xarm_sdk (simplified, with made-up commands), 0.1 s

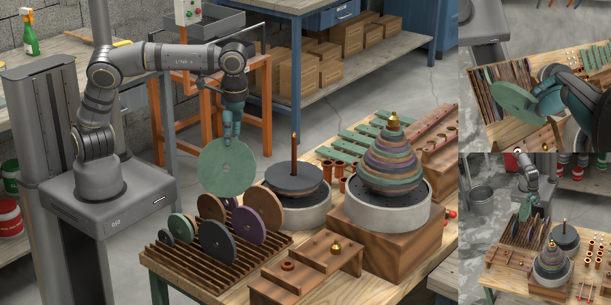R 429 147 300, 27 -52 -81, -39 71 -58, 5, tips 13 28 104, 18 45 105, 3 46 105. Base. Camera 1501 -949 1089, -62 63 -47, 73 68 -4
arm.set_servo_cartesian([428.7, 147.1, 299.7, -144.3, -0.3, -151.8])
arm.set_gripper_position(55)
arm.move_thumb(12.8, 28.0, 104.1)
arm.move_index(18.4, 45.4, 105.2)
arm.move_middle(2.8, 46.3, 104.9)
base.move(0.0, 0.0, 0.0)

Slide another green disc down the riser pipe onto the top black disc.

arm.set_servo_cartesian([421.6, 198.3, 297.2, -130.6, 0.0, -141.4])
arm.set_gripper_position(0)
arm.move_thumb(16.6, 57.4, 89.4)
arm.move_index(15.7, 25.7, 94.9)
arm.move_middle(3.8, 36.3, 99.8)
base.move(0.1, -0.1, 0.0)
